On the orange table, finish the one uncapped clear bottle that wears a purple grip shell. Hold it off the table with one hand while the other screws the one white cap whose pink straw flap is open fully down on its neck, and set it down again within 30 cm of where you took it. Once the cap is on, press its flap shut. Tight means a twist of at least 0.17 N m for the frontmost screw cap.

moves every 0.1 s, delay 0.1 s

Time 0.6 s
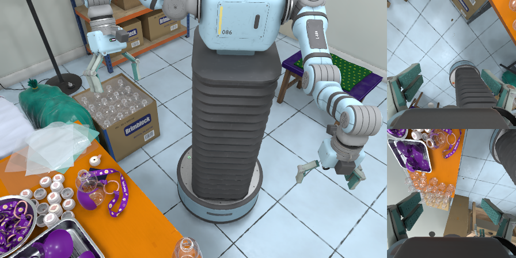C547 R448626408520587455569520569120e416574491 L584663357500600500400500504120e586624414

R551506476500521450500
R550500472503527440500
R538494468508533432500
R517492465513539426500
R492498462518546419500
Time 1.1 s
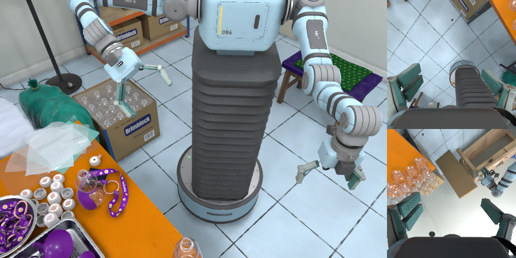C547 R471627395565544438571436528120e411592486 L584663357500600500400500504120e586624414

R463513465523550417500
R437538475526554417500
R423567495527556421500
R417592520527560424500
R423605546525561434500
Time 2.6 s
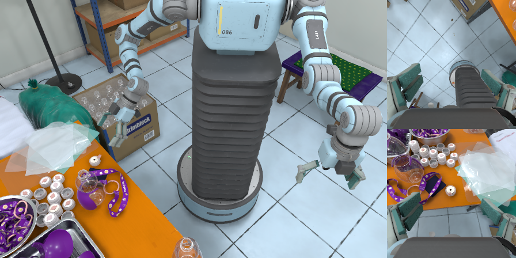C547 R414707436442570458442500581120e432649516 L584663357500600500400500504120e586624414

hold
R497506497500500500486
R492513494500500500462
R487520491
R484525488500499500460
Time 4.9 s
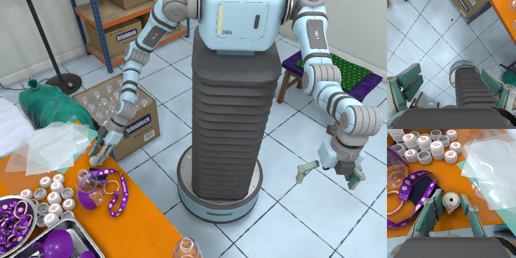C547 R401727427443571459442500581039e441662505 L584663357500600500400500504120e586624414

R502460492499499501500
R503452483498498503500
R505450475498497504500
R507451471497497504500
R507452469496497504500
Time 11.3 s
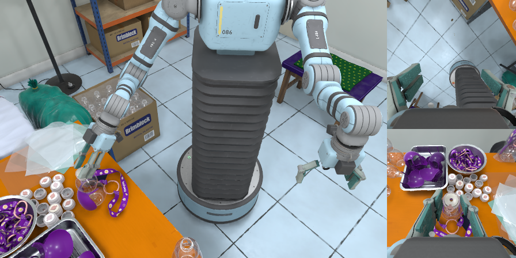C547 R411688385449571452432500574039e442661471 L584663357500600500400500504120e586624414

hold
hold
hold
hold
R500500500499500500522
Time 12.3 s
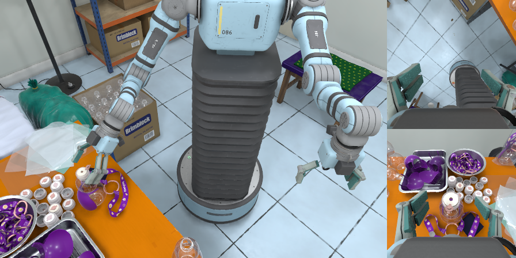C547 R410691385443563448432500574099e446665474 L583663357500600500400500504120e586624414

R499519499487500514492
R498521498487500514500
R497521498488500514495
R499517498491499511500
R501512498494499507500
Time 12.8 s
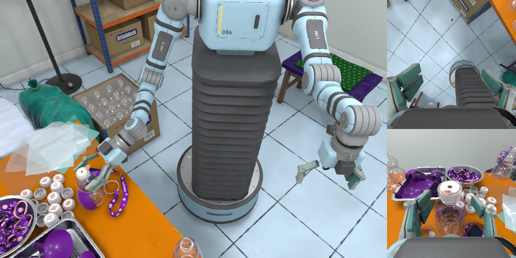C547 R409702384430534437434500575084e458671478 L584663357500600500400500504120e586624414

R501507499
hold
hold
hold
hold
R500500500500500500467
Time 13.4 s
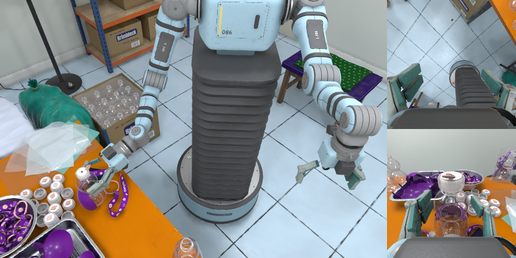C547 R409705383429526435433500574084e460672477 L584663357500600500400500504120e586624414

hold
hold
hold
hold
hold
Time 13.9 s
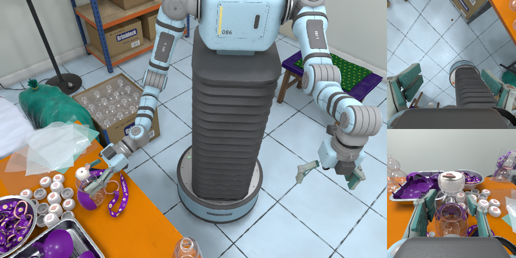C547 R409705383429526435433500574064e460672477 L584663357500600500400500504120e586624414

hold
hold
R500487500500498501500
R502474500501495501500
R513469497501490501500
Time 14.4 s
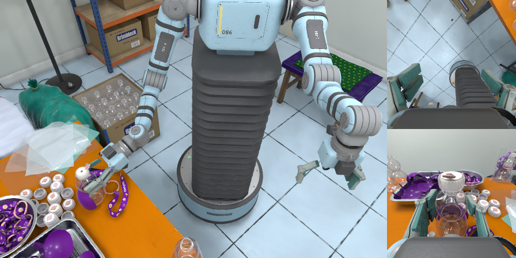C547 R409703383429526434432500573061e459672478 L584663357500600500400500504120e586624414

R527471493500486502500
R538480490500483503500
R545490488501481503500
R548495487501480503500
R548496488501480502500
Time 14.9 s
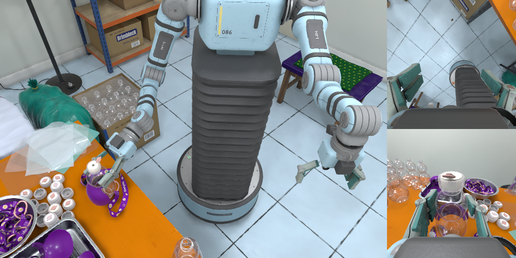C547 R424692380447526419416496554061e458673486 L584663357500600500400500504120e586624414

R549496488501479502500
R549496488501479502500
R549497489501479502500
R548497489501479502500
R548497489501479502500
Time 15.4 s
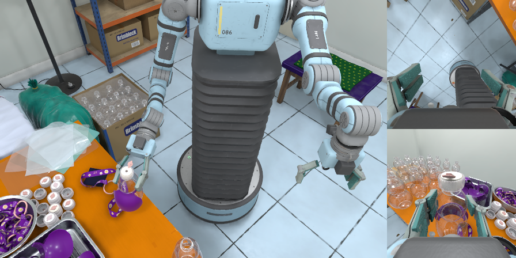C547 R450690374476527407403491522061e465675488 L583663357500600500400500504120e586624414

R547498489501480501500 L500500500500497500500
R547498490501480501500 L500500500500482500500
R546498490502479502500 L500500500500468500500
R547498490502479502500 L500499500500468500500
R547499490502479502500 L499500500500475501500
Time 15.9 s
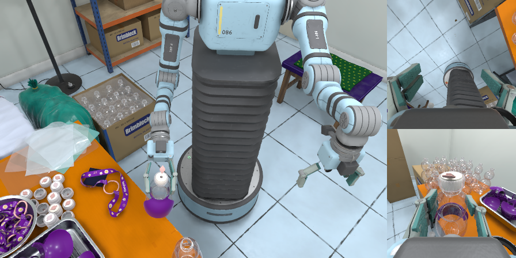C547 R475689368509529405402487487061e472676483 L584663357500600500402500479120e586624414

R547500490501479502500 L493501500500483502500
R547500491501479502500 L485502499500488503500
R547500491502479502500 L477502498500487505500
R545500491502479502500 L471502498499484506500
R544501491502480501500 L469503498499484507500
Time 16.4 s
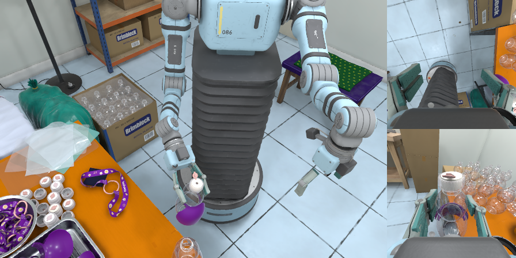C547 R500690363540533415413484453061e480675472 L578664357496600500415496447120e584623414

R546501491502480502500 L467503498499483508484
R545501492502480502500 L464503499499483508500
R545502492502480502500 L461503501499483507460
R544502492501481502500 L458503503500485506466
R541501492501482503500 L459503504500488506470
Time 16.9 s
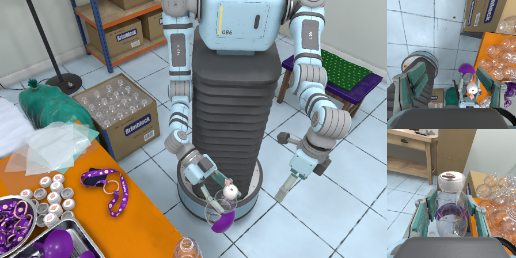C547 R524691358567537435436483425061e487668456 L559665356484599495437486423096e577626416

R533500494502485502500 L468502503499491505500
R522500497502490502500 L479501502499494503500
R512499499501495501500 L490501502
L497500502
R501499500
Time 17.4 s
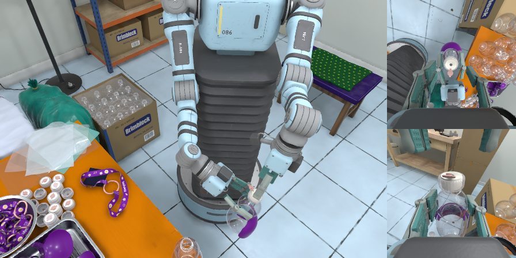C547 R539692355578540452455483412061e491659442 L544667357479597491451482415066e569627418

hold
hold
hold
hold
L499511499500500500491
L497523498501500500486
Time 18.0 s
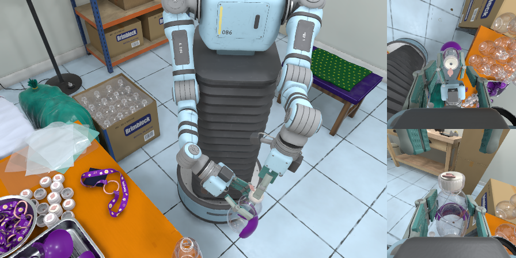C547 R539692355578540452455483412061e491659442 L544667357479597491451482415065e569628418

L496525498
L496520498
L498511499
hold
L500500500
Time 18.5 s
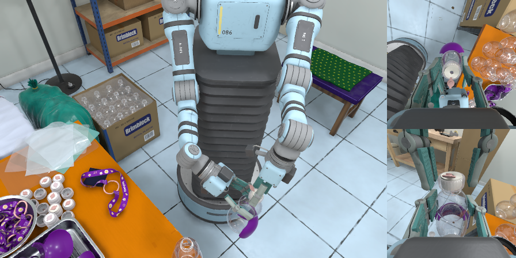C547 R539692355578540452455483412061e491659442 L543677356479597493451483415052e569628419

hold
hold
L500499500500500500479
hold
hold
L500500501
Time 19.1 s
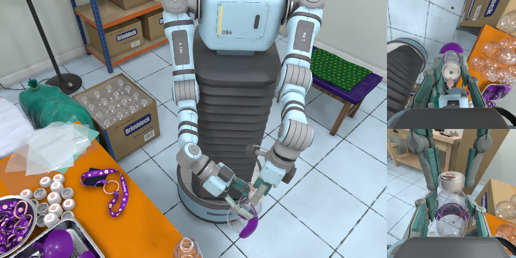C547 R539692355578540452455483412061e491659442 L543677356479597492451483415039e569628419

L500500501499503500500
L500501500495521499500
L500501500491540497500
L500501500489549496500
L500501501489550496500
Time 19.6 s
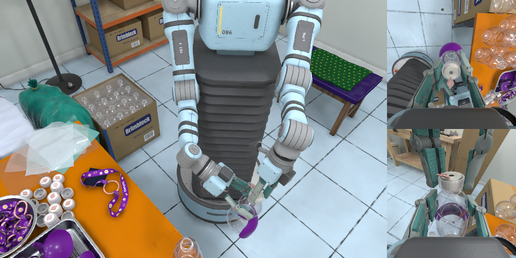C547 R539692355578540452455483412061e491659442 L543677356479597492422478442039e569629419

L500501501489551496500
L500501501489551496500
L500501500489551496500
L500501500489550496500
L501501501489550496500
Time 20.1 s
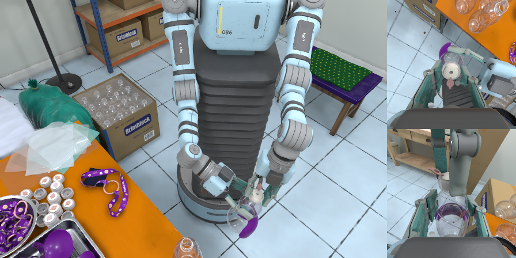C547 R539692355578540452455483412061e491659442 L542677356479597492408483534039e569629419

L501501501489550496500
L501501500489550496500
L501501500489551496500
L501501500489550496500
L501501500489550495500
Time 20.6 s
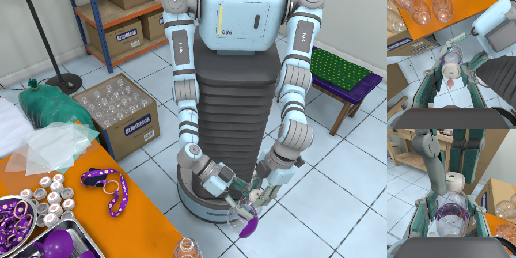C547 R540692355578540452455483412061e491659442 L542677356478597492473502596039e569629419

L501501500489551495500
R499499501499499500500 L500501500489551495500
L501501500489551496500
L501501500489550496500
L501501500489549495500
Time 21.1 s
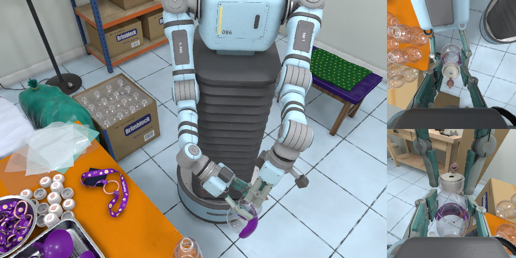C547 R539692355578540453455484412061e491658441 L542678356478597492563520575039e569629419

L501501500489550495500
L500501500489551495500
L500501500489547496500
L500500500493529497500
hold
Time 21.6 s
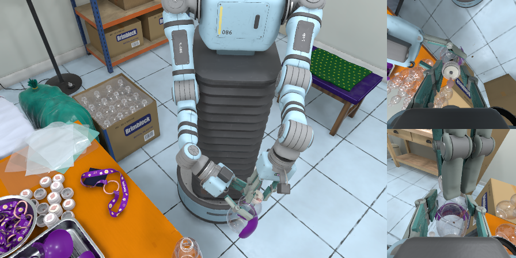C547 R539692355579540453455484412061e491658442 L542678357478597492597522496039e569629419

hold
hold
L500501499500500499515
hold
hold
L500499500
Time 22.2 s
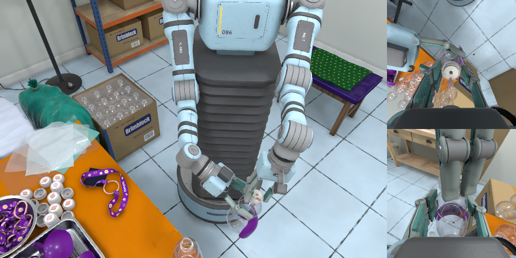C547 R539692355579540453456483412061e491659442 L542678356479597492597521491051e569628419

L501494501
L503486502
L504481502
L504482502
L504486501503488501500
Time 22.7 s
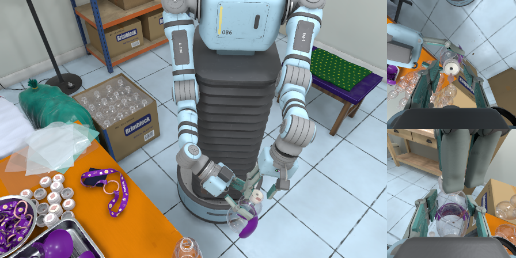C547 R539692355579540453456483412061e491659442 L543673357479597492598521492054e569629419

L502494501507468503500
L500498500510454504500
L500500501512450504500
L500500501512448504500
L500500500511449504500
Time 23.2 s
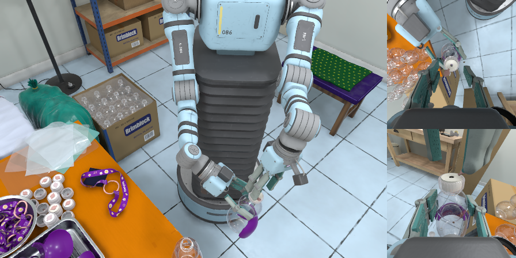C547 R539692355579540453456483412061e491659442 L544670357479597492584522550054e570628419

L500500500511449504500
L500500500511449504500
L500499500511450504500
L500499501511449504500
L500500501511449504500
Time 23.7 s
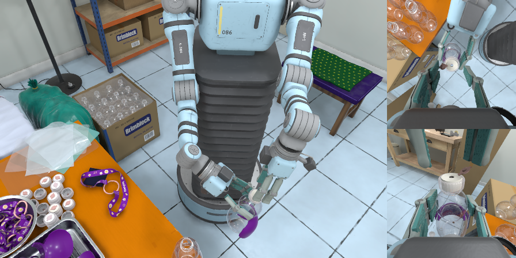C547 R539692355579540453456483412061e491659442 L544670357479597492505509599054e570628418

L500500500512448505500
L500500500512448505500
L500500500511449504500
L500500501511450504500
L500499500511449504500
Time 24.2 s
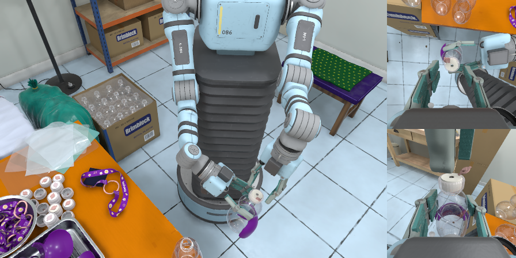C547 R539692355579540453456483412061e491659442 L544670357479597492421488560054e570628418

L500500500511449504500
L500500500511448504500
L500500500511449504500
L500499500511450504500
L500499501511449505500
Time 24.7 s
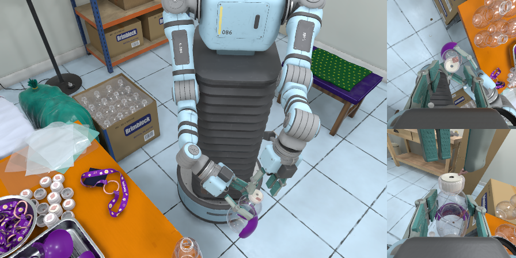C547 R539692355579540453456483412061e491659442 L544670357479597492408478467054e570628419

L500500501511448505500
L500500500511449504500
L500500500512450504500
L500500500511449504500
L500500500511448504500
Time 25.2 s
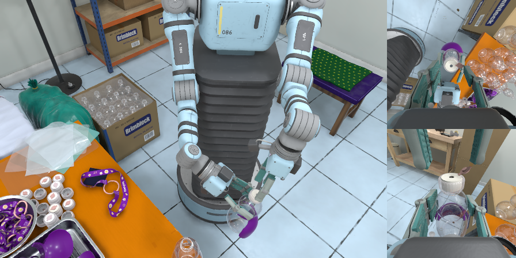C547 R539692355579540453456483412061e491659442 L544670357479597492476487404054e570628418

L500500501511449504500
L500499500511450504500
L500500500510454504500
L500500500507465503500
L499505500505477502500
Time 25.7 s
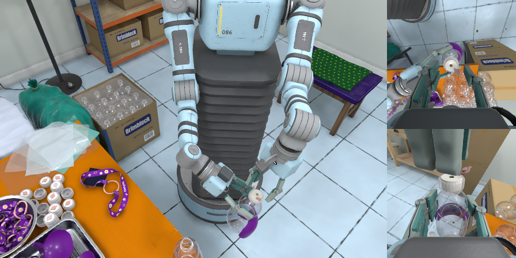C547 R539692355579540453456483412061e491659442 L544669357479597492564508423054e570627418

L497513500
L496518499
L496517498
L497512499
L499505500499500500500
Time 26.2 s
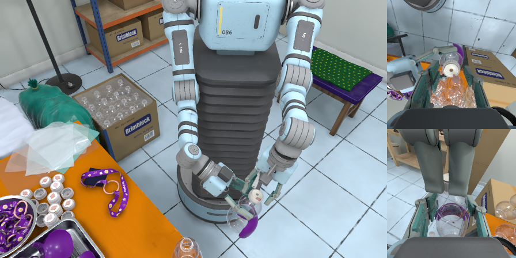C547 R539692355579540453456483412061e491659442 L543676357479597493578512438054e569628419

hold
hold
L500500500500500500477
hold
hold
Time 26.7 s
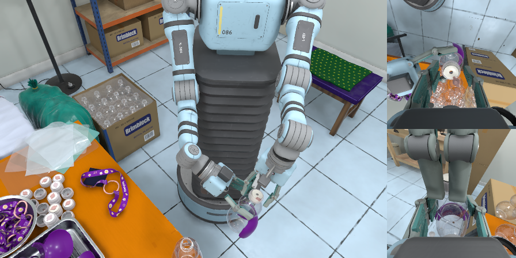C547 R539692355579540453456483412061e491659442 L542678356479597492578512438052e569629419

hold
hold
hold
L500499500497511499500
L500500500493532497500
L500500500490547496500
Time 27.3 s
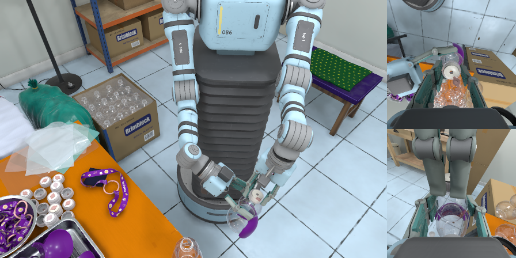C547 R539692355579540453456483412061e491659442 L542678356479597492574511434039e569629419

L500500500489550496500
L500500500489551496500
L500500500489552496500
L500500500489552496500
L501500501489551496500
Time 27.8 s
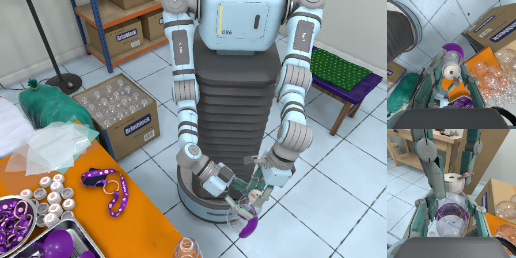C547 R539692355578540453455483412061e491659442 L542678356478597492493490401039e569628419

L501500501489550496500
L500500501489551495500
L500500500489551495500
L500500500489552495500
L501500500489552495500
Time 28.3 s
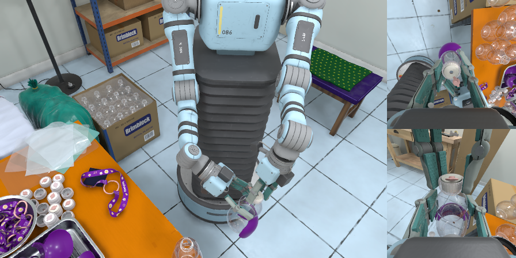C547 R539692355579540453455484412061e491659442 L542678356478597492416477452039e569629419

L501500500489552495500
L501500500489550495500
L500500500488551495500
L500500500488551495500
L500500500488551495500
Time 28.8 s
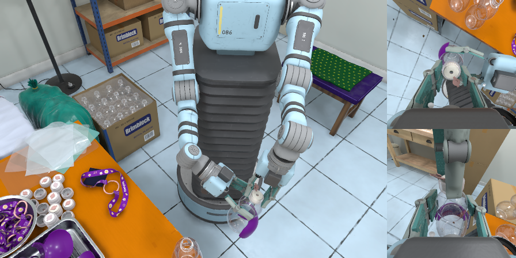C547 R540692355579540453455483412061e491659442 L542678356478597493412484546039e569628419

L500500500488550496500
L500500500488551496500
L500500500489551495500
L500500500488552495500
L500500500490545496500
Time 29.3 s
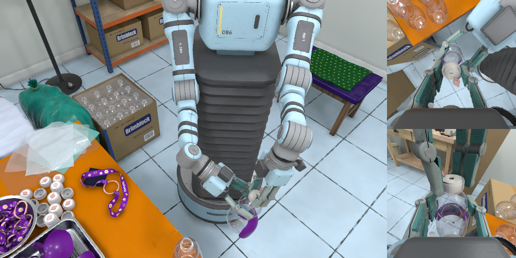C547 R539692355579540453455483412061e491659442 L542678356479597493487505599039e569628419

L500500500492534497500
L500500500494527498500
L500500500495525498500
L500500500495524498500
L500500500494525498500
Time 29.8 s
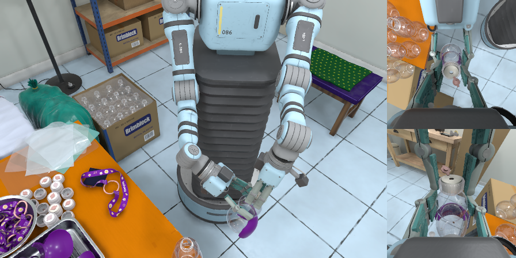C547 R539692355579540453455483412061e491659442 L542679356479597492550518585039e569629419

L500500500495524498500
L500500500495524498500
L501500500495525498500
L500500500494525498500
L500500500496519498500
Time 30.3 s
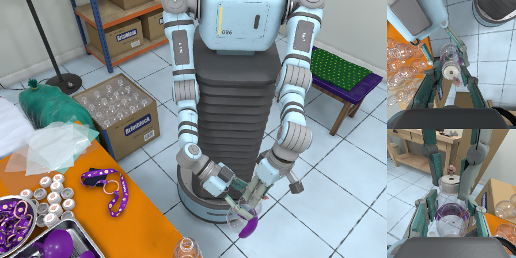C547 R539692355578540452455483412061e491659442 L542679356478597492582522552039e569628419

L500500501498510499500
hold
hold
L500500500499502499515
hold
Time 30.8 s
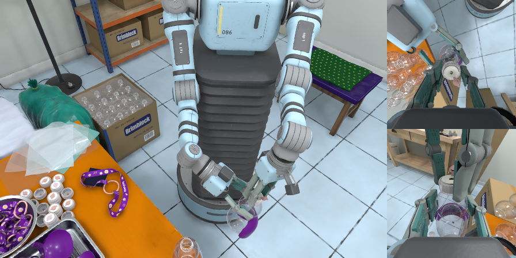C547 R539692355578540451454483413061e491659442 L542679356478597492590523538039e569629419

L500500500500501500500
hold
L501498500
L502490501
L503483502
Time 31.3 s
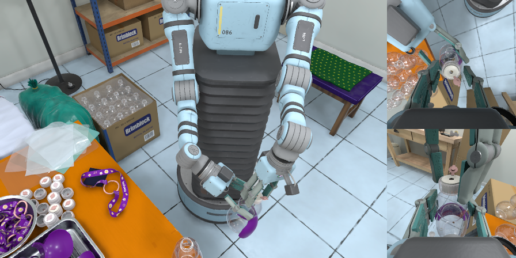C547 R539692355579540453456483412061e491659442 L542679356479597492590523536054e569628419

L504481502
L504483502501497500500
L503490501505481501500
L501497501508464503500
L500500501510457504500
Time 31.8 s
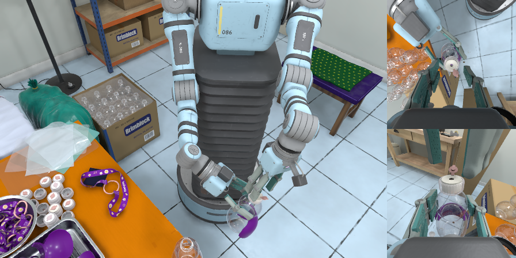C547 R539692355579540453456483412061e491659442 L544670357479597492585522548054e570628418

L500500500510454504500
L500499500510454503500
L499499501510454504500
L500500500510455504500
L500500500510454504500
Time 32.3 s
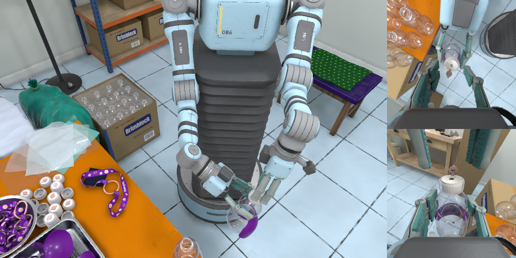C547 R539692355579540453456483412061e491659442 L544670357479597492519512597054e570628419

L500500500510454504500
L500500501510455504500
L500500500511454503500
L501500499509458503460
L506500495504472500460
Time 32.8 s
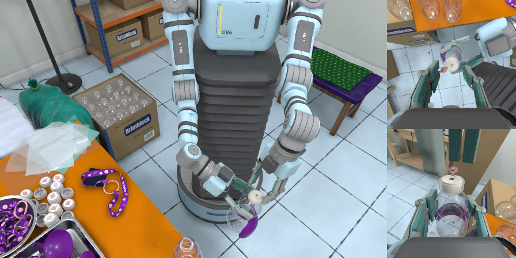C547 R539692355579540453456483412061e491659442 L544670357479597492439493579054e570628418

L513501491498489496460
L518501486495497493460
L520502484494499492474
L514507488495499494500
L507511492496499496500
